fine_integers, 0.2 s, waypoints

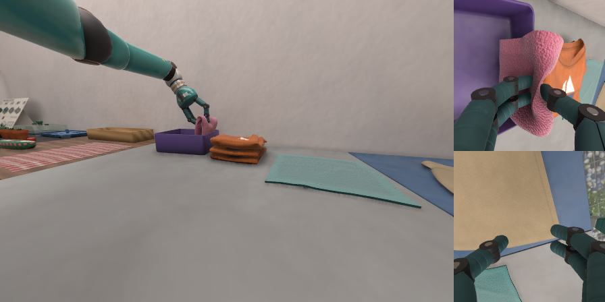R 439 -259 171, 0 0 -100, -100 0 0, 52, tips 0 -35 146, 12 34 147, -12 34 147. L 619 491 115, 25 -51 -82, 26 -78 57, 5, tips 0 19 145, 12 -3 146, -12 -2 145. Base. Head 36 14. Camera 171 54 153, 79 56 -25, 58 -81 0
43935,-25913,17075,-22168,22234,54,5198,0,-3512,14555,1152,3390,14657,-1151,3401,14660,61903,49096,11508,25105,4331,2228,454,0,1897,14487,1152,-288,14581,-1151,-245,14516,0,0,0,6203,2490

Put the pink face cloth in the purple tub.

43944,-25885,17062,-22169,22235,54,5201,0,-3559,14530,1151,3444,14641,-1152,3438,14631,61389,50345,11097,25300,4341,2242,39,0,-976,13001,1151,1860,13328,-1151,1760,13331,-2,-4,0,6199,2490
